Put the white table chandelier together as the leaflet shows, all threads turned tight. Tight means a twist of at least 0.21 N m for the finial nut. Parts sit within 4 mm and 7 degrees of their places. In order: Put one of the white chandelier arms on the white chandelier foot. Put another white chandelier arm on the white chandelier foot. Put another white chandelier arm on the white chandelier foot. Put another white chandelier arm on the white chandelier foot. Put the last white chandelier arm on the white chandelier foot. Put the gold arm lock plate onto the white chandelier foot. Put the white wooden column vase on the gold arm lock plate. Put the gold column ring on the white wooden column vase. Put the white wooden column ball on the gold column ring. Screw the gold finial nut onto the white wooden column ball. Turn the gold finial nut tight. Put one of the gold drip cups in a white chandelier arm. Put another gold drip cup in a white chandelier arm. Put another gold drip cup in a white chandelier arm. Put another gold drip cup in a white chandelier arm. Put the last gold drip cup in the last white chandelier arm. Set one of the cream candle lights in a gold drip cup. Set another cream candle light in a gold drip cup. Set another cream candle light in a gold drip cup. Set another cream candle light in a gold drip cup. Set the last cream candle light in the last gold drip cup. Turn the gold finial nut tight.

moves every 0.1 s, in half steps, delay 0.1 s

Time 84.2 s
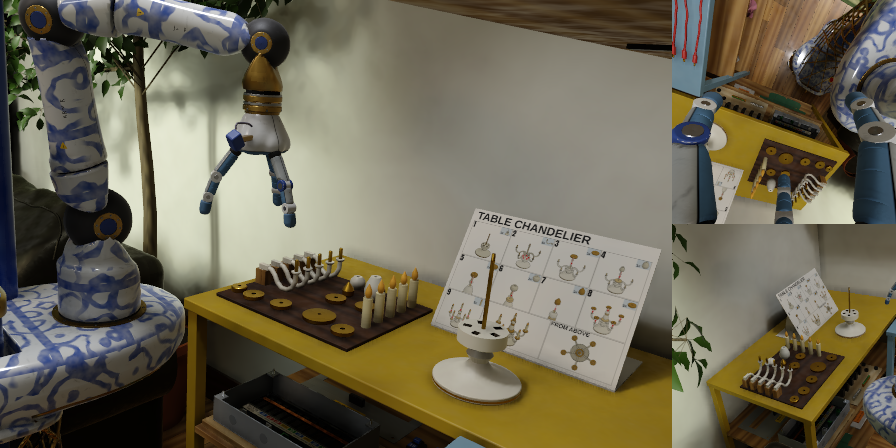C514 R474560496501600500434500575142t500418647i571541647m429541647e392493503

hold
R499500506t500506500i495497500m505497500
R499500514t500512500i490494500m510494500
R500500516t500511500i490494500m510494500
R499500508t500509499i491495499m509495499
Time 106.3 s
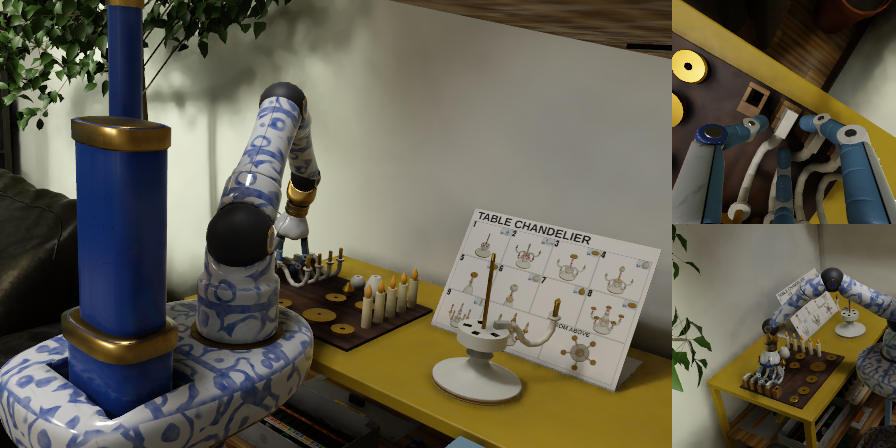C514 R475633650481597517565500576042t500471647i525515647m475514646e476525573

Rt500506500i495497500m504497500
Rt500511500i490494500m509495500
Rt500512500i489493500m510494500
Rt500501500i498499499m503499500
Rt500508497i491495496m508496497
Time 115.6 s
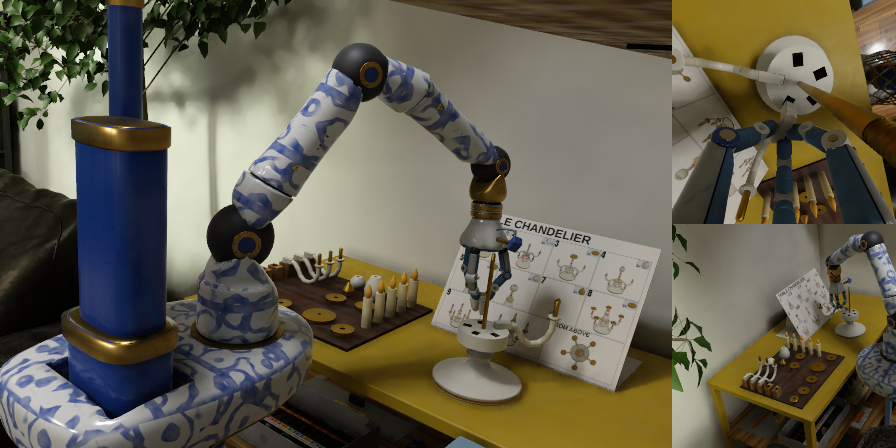C514 R579606546502600496401503512009t500483647i508506644m491506644e511505521

R501500517513502500500
R500500510508502501500i500490497
hold
hold
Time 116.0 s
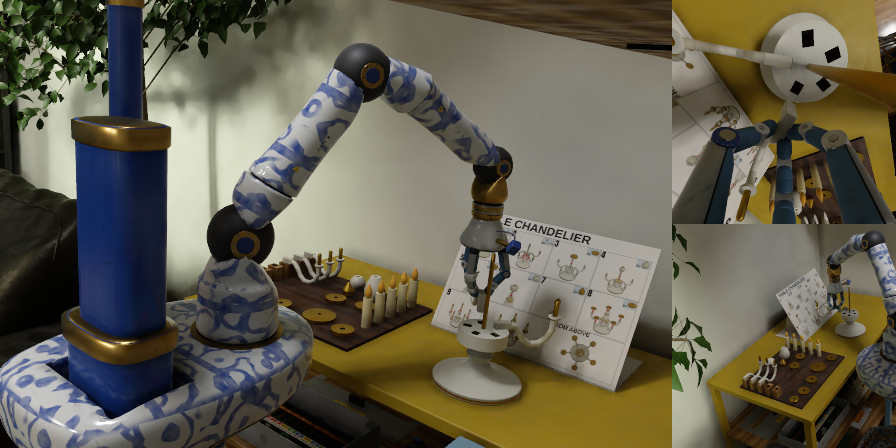C514 R580606549502600502401501513010t500483647i508506644m491506644e511505520

R500498500
R500496500
R498484501
R493470504497500500500
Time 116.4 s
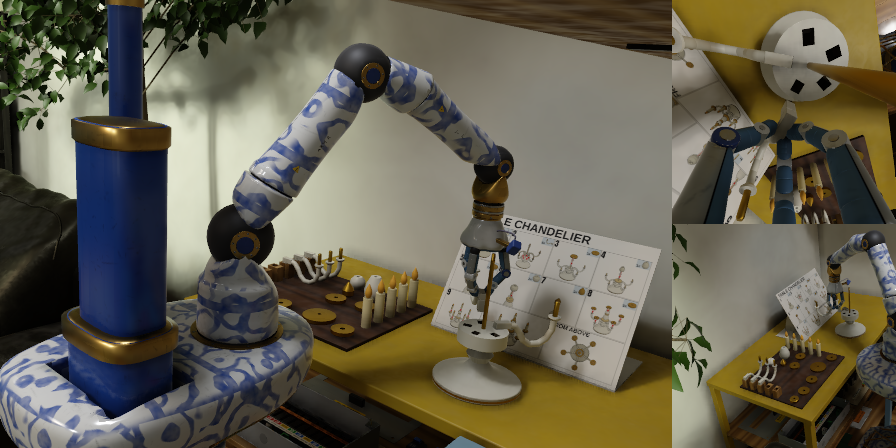C514 R580605549502600502401501513010t500483647i508506644m491506644e511505520

R475466513491500502500
R458474524487500503500
R440500537481500502500
R427524544477502503500
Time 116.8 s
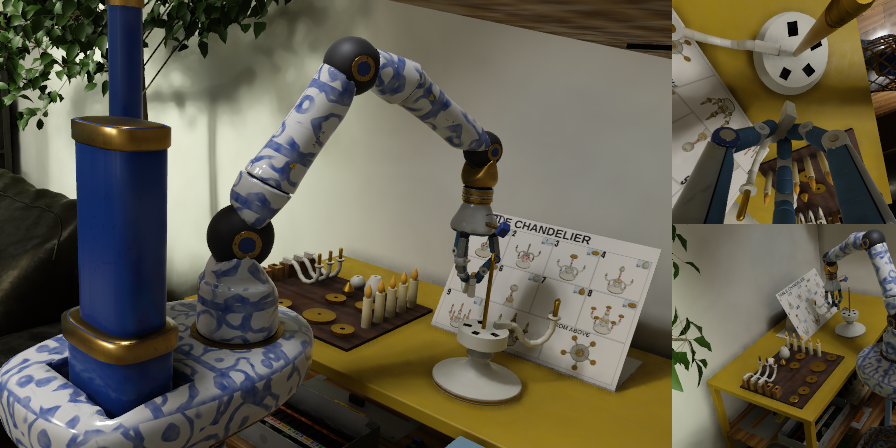C514 R571601553501600493401502513010t500483647i508506644m491506644e505502523

R429548545475502505500
R439566539477500506500
R456578528480500504500t500514493i500492498m499494498
R471582518484502503500t500512494i502493499m498495499
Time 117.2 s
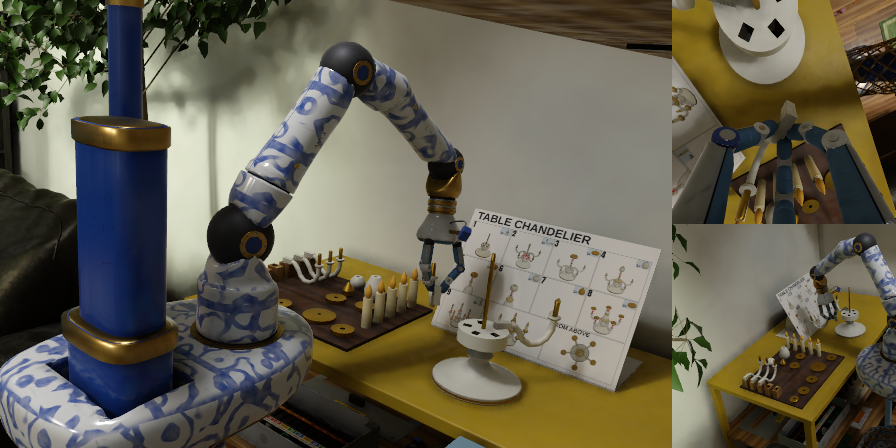C514 R557617561497597474401501513010t500483647i508506644m491506644e507507534

R485566510490502503500t500513493i500492498m499494498
R495544504494500502500t500517491i498490496m502492497
R498522501t500520489i495488494m505490495
Rt500516492i500491498m500493499
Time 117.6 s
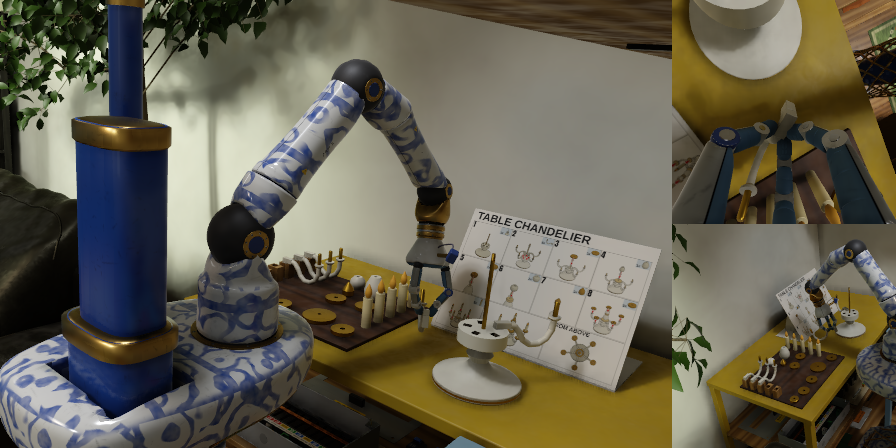C514 R555625562496595470401500514009t500483646i508506644m491506644e511512540

Rt500514493m500493498
Rt500515493
R500500500t500515492m500493498
R500510500
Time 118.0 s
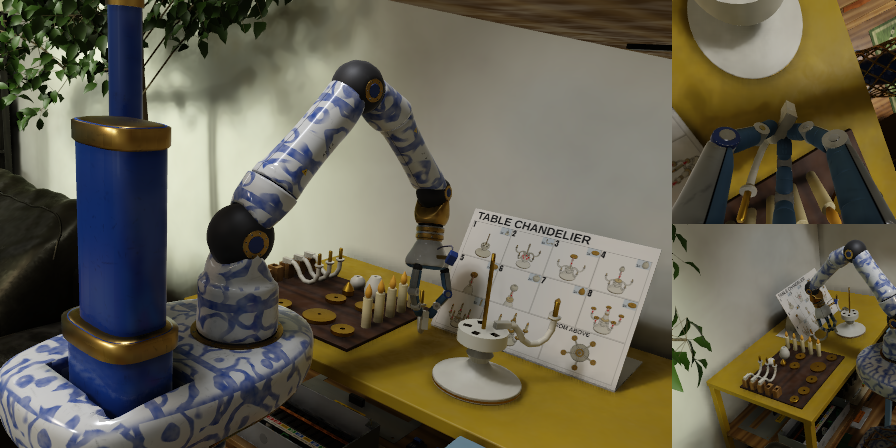C514 R555625562496595470401500514010t500483646i508506644m491506644e511512540

R500522497
R499528496
R501528494
R498522491
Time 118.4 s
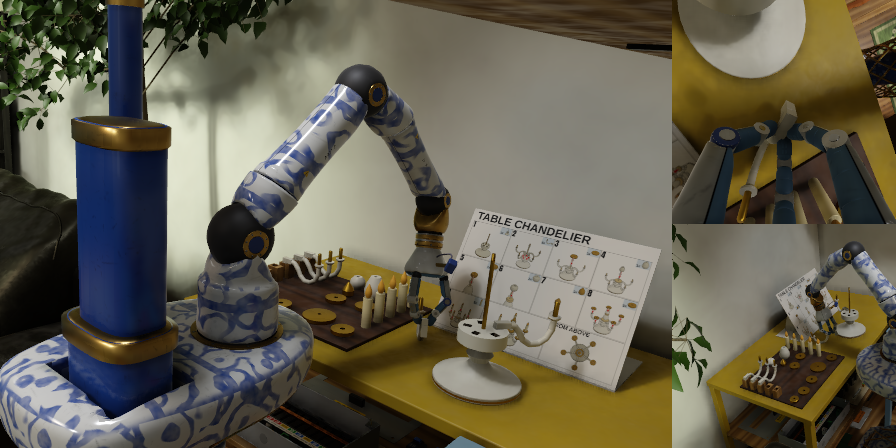C514 R555631561496595470401500514010t500483646i509506644m491506644e513514541

R498518488t500516492i499490497
R498516488
R498516488
R498516488
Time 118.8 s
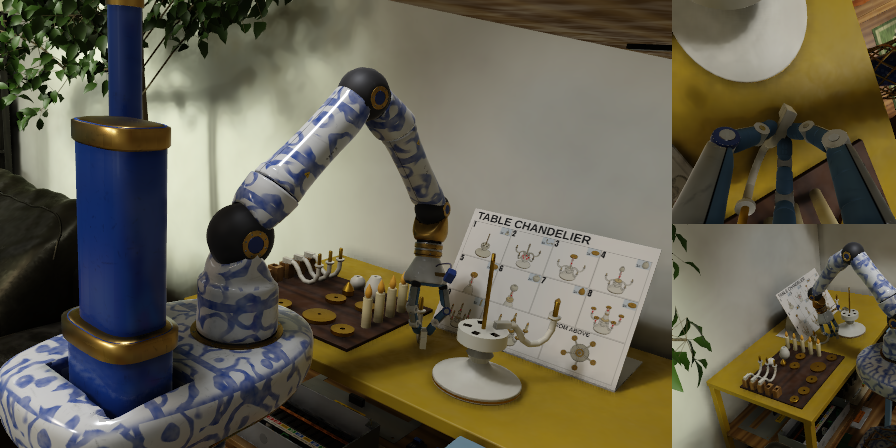C514 R555634559496596471401500514010t500483646i509506645m492506643e514515541

R498516488t500517491i495488495m500492499
R498516488t500519490i493487493m501490498
R498514488t500520489i491486491m502489497
R501502494t500517491i495488494m498491499
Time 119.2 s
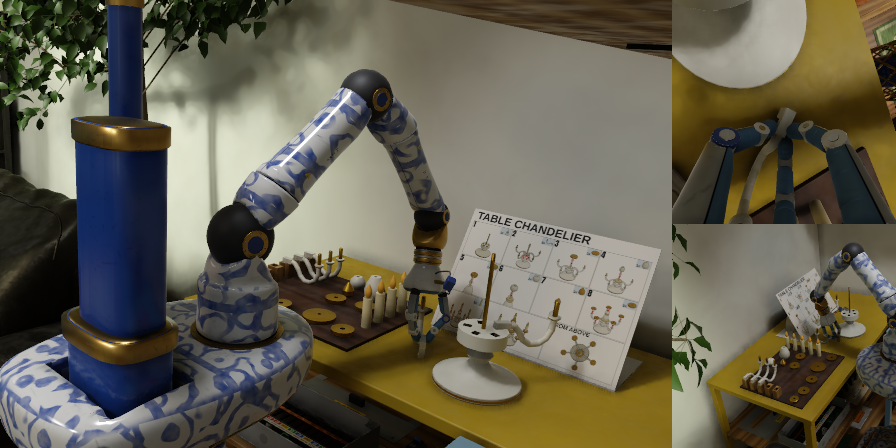C514 R555637556496596471401500514009t500483646i509506644m493506643e515516541

R499488498t500514493i498490496m496494500
R500476500
R500466500
R500456500t500517491m498493499
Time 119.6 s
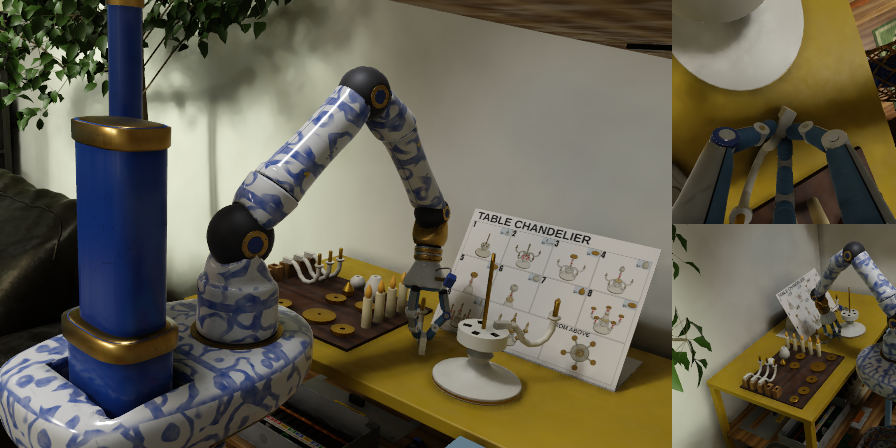C514 R555632556496595471401500514010t500483646i508506644m491506644e513513539

R500450500t500519490m499492499
R500454500
R500466500i496488495m502491498
R500482500i494486493m504489496
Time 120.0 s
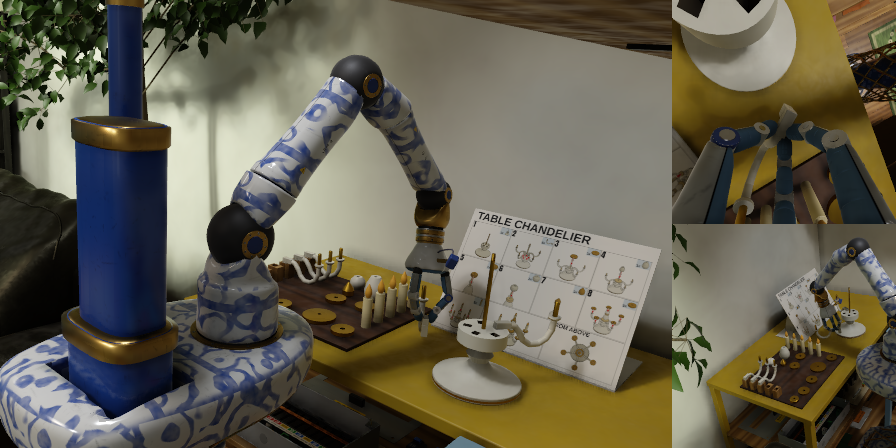C514 R555624556496595470401500514010t500483646i508506644m491506644e509509536

Rt500520489i493485492m505488495
Ri494486493m503489496
Ri495486494m502490496
R500496500t500519490i496486495m501490497
